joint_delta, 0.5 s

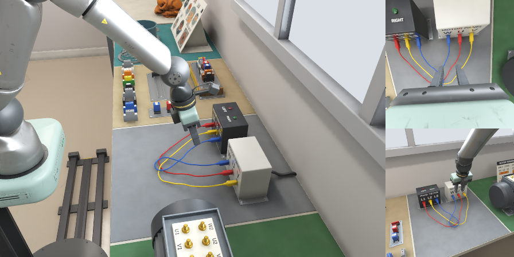R joints 12 23 5 111 -1 31 -6, 558 -60 170, 25 0 -97, -1 -100 0, 30. Torso joints 528. Base. Camera 405 -787 753, 16 79 -60, 98 -19 0

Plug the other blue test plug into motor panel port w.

done
